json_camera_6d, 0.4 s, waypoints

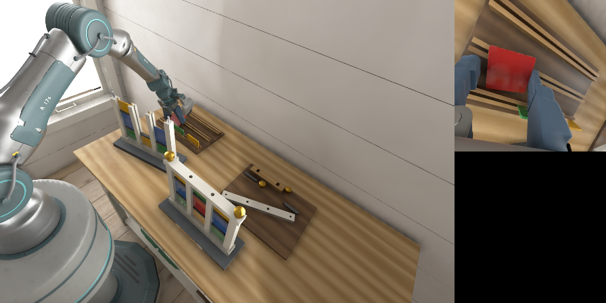R -230 -158 1101, 24 55 80, 87 24 -42, 81. Base. Camera 1500, 11 -67 -73
{"arm": {"position": [-0.230, -0.158, 1.101], "rotation": [0.425, -0.803, 0.418, 0.873, 0.241, -0.424], "gripper": 0.081}, "base": [0.000, 0.000, 0.000]}

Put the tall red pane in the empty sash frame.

{"arm": {"position": [-0.229, -0.157, 1.102], "rotation": [0.425, -0.803, 0.419, 0.873, 0.242, -0.423], "gripper": 0.067}, "base": [0.000, 0.000, 0.000]}
